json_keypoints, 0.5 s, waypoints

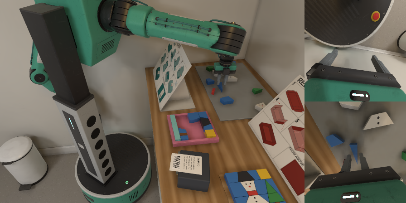R 455 -580 912, -1 0 -100, 51 -86 -1, 26. L 85 241 467, -1 0 -100, -64 77 0, 110. Base. Camera -564 -813 1593, 63 45 -63, 55 -83 -5
{"right": {"points": [455.6, -580.7, 1031.8, 442.7, -560.3, 912.0, 466.3, -600.3, 911.6]}, "left": {"points": [86.1, 241.5, 587.1, 43.1, 290.9, 467.4, 126.9, 191.4, 466.9]}, "base": [0.0, 0.0, 0.000]}

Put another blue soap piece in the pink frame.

{"right": {"points": [455.3, -581.2, 1016.8, 442.6, -560.8, 897.0, 466.2, -600.8, 896.6]}, "left": {"points": [86.2, 241.1, 587.7, 43.2, 290.4, 467.9, 127.0, 191.0, 467.4]}}
